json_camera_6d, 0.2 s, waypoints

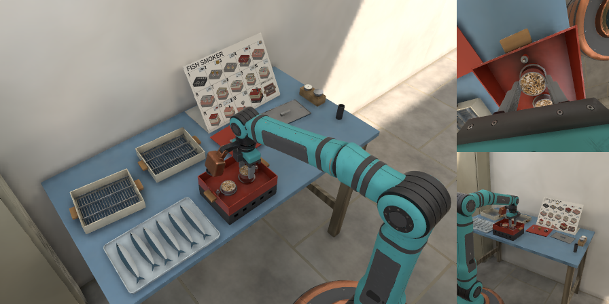R 65 64 1376, 4 70 72, 51 60 -62, 50. Base. Camera 1933, -3 -70 -72
{"arm": {"position": [0.065, 0.064, 1.376], "rotation": [0.862, -0.385, 0.330, 0.506, 0.604, -0.615], "gripper": 0.050}, "base": [0.000, 0.000, 0.000]}

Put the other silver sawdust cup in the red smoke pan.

{"arm": {"position": [0.066, 0.078, 1.390], "rotation": [0.862, -0.384, 0.332, 0.506, 0.606, -0.614], "gripper": 0.040}, "base": [0.000, 0.000, 0.000]}
